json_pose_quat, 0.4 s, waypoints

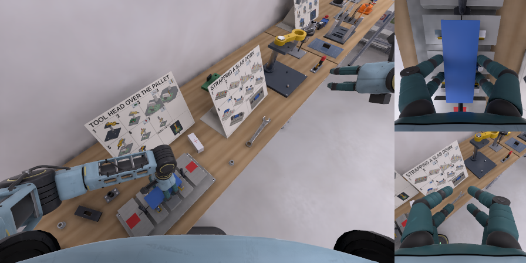R 498 -390 1268, 76 7 -64, 9 -100 0, 24, tips 19 -20 131, 19 20 131, -19 20 131, -19 -20 131. L 304 134 878, -16 15 -98, 71 71 -1, 55, tips 19 35 131, 19 -36 131, -19 -36 131, -19 35 131. Base. Head 0 57. Camera 122 -2 1587, 54 0 -84, 0 -100 0
{"right": {"position": [0.498, -0.390, 1.268], "rotation": [0.020, -0.906, -0.040, -0.422], "gripper": 0.024, "thumb": [0.019, -0.020, 0.131], "index": [0.019, 0.020, 0.131], "middle": [-0.019, 0.020, 0.131], "ring": [-0.019, -0.020, 0.131]}, "left": {"position": [0.304, 0.134, 0.878], "rotation": [0.103, -0.380, -0.918, -0.040], "gripper": 0.055, "thumb": [0.019, 0.035, 0.131], "index": [0.019, -0.036, 0.131], "middle": [-0.019, -0.036, 0.131], "ring": [-0.019, 0.035, 0.131]}, "base": [0.000, 0.000, 0.000], "head": [-0.001, 0.999]}

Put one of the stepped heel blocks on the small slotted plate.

{"right": {"rotation": [0.019, -0.905, -0.040, -0.422], "ring": [-0.019, -0.021, 0.131]}, "left": {"position": [0.304, 0.134, 0.877], "gripper": 0.067, "thumb": [0.019, 0.042, 0.131], "index": [0.019, -0.042, 0.131], "middle": [-0.019, -0.042, 0.131], "ring": [-0.019, 0.042, 0.131]}}
